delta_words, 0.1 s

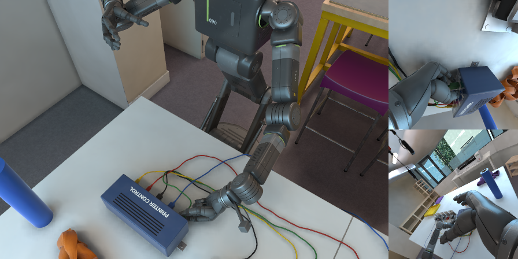R -201 526 791, 78 18 -60, -60 -9 -80, 96, tips 15 -12 123, 21 106 124, 4 106 125, -13 107 122, -28 104 102. L -54 911 379, -99 10 -10, -9 -99 -6, 12, tips 15 -28 124, 15 -65 125, 6 -45 71, -10 -40 64, -22 -40 58. Base. Camera 953, -2 78 62, 100 3 0

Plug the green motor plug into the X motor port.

R right 0 tipaway 0 L right 8 down 1 away 12 close 1t500499500i500501500m500500501r500500500l500500501 B500500500
